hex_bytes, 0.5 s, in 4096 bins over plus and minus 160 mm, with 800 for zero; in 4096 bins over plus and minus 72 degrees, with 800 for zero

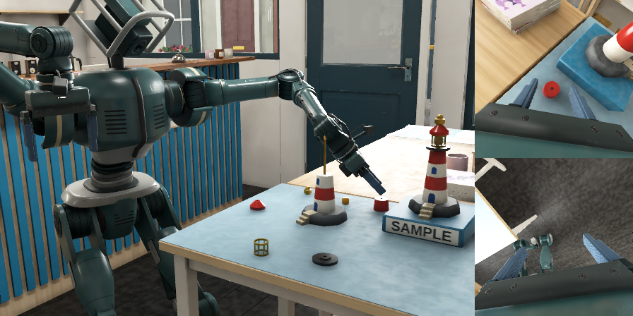R -351 223 1015, 0 100 0, -80 0 -60, 110. L 375 429 1382, 66 74 -7, -11 0 -99, 62. Base. Camera 497, -1 24 97, 100 3 0

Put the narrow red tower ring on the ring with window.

8008008008008008000007877FA92E800800800708800800800
